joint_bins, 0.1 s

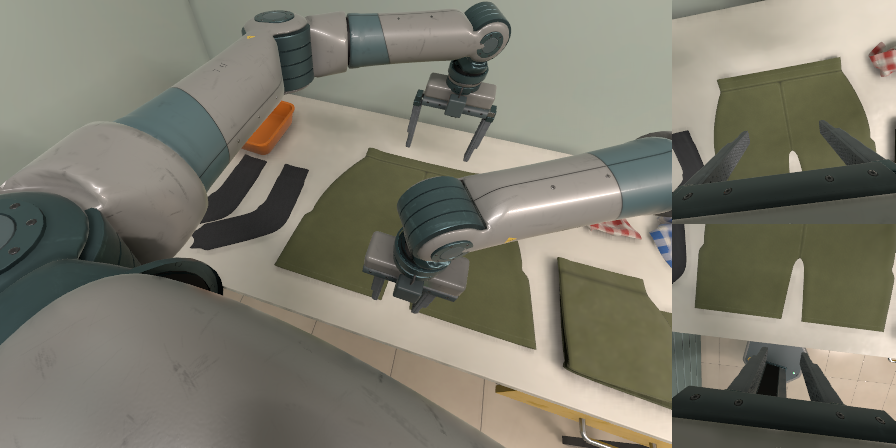R joints 87 5 -100 135 -100 85 -60, 314 29 999, 0 0 -100, 18 -98 0, 60. L joints 80 19 -83 75 80 -91 65, 704 93 998, 0 0 -100, 17 -99 0, 128. Torso joints 809. Base. Head 30 58. Camera 117 36 1519, 45 26 -85, 50 -87 0

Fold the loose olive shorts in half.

128 128 128 128 128 128 128 119 128 128 128 128 128 128 128 255 128 132 149 129 128 128
